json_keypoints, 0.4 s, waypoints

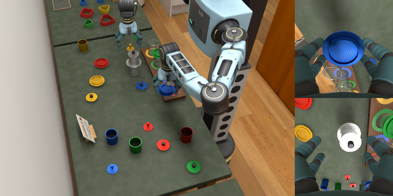R 404 -134 195, -1 1 -100, -99 11 1, 81, tips 19 -48 131, 19 48 131, -19 49 131, -19 -48 131. L 305 146 124, 0 0 -100, 96 -29 0, 67, tips 19 41 131, 19 -43 131, -19 -43 131, -19 42 131. Base. Camera 672 1034 1128, -20 -64 -74, -96 30 0
{"right": {"points": [404.5, -134.9, 315.4, 453.7, -139.6, 195.0, 353.8, -128.1, 195.7], "thumb": [19.0, -48.4, 130.8], "index": [18.6, 48.3, 131.4], "middle": [-18.6, 48.5, 131.3], "ring": [-18.6, -48.2, 131.2]}, "left": {"points": [305.1, 145.4, 244.4, 347.0, 133.0, 124.4, 263.8, 158.7, 124.3], "thumb": [18.9, 40.6, 131.2], "index": [18.6, -42.7, 131.2], "middle": [-18.6, -43.0, 131.2], "ring": [-18.6, 41.6, 131.2]}, "base": [0.0, 0.0, 0.000]}

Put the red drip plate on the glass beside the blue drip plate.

{"right": {"points": [513.8, -232.8, 259.2, 564.8, -236.8, 139.5, 464.2, -228.5, 138.9], "thumb": [18.9, -48.7, 130.7], "index": [18.6, 48.7, 131.3], "middle": [-18.6, 48.9, 131.2], "ring": [-18.6, -48.6, 131.2]}, "left": {"points": [280.1, 19.5, 273.4, 315.7, 16.6, 153.3, 243.6, 22.0, 153.6], "thumb": [18.8, 36.4, 131.1], "index": [18.6, -35.6, 131.2], "middle": [-18.6, -36.9, 131.2], "ring": [-18.6, 35.4, 131.1]}}
